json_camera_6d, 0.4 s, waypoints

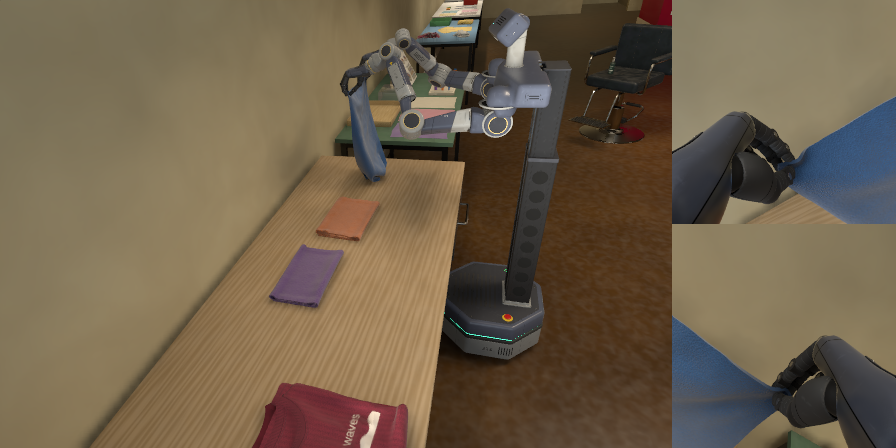R 136 -691 1991, -24 76 61, -92 -37 10, 0, tips 14 41 123, 20 53 126, 4 52 125, -12 47 122, -28 49 109. L 58 -553 1785, -24 76 61, 92 37 -9, 0, tips 15 -43 122, 21 -59 125, 4 -57 125, -12 -53 122, -28 -55 109. Base. Camera 1801, -9 -84 -54
{"right": {"position": [0.136, -0.691, 1.991], "rotation": [-0.301, 0.537, -0.788, -0.923, -0.373, 0.098], "gripper": 0.000, "thumb": [0.014, 0.041, 0.123], "index": [0.020, 0.053, 0.126], "middle": [0.004, 0.052, 0.125], "ring": [-0.012, 0.047, 0.122], "little": [-0.028, 0.049, 0.109]}, "left": {"position": [0.058, -0.553, 1.785], "rotation": [0.297, -0.539, 0.788, 0.924, 0.372, -0.094], "gripper": 0.000, "thumb": [0.015, -0.043, 0.122], "index": [0.021, -0.059, 0.125], "middle": [0.004, -0.057, 0.125], "ring": [-0.012, -0.053, 0.122], "little": [-0.028, -0.055, 0.109]}, "base": [0.000, 0.000, 0.000]}

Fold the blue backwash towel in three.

{"right": {"position": [0.082, -0.750, 1.973], "rotation": [-0.298, 0.536, -0.790, -0.902, -0.428, 0.050], "gripper": 0.000, "thumb": [0.018, 0.058, 0.116], "index": [0.020, 0.040, 0.121], "middle": [0.005, 0.048, 0.123], "ring": [-0.012, 0.048, 0.122], "little": [-0.028, 0.050, 0.109]}, "left": {"position": [0.004, -0.610, 1.765], "rotation": [0.301, -0.539, 0.787, 0.902, 0.428, -0.052], "gripper": 0.000, "thumb": [0.017, -0.056, 0.117], "index": [0.020, -0.049, 0.122], "middle": [0.005, -0.053, 0.123], "ring": [-0.012, -0.053, 0.122], "little": [-0.028, -0.055, 0.109]}, "base": [0.000, 0.000, 0.000]}
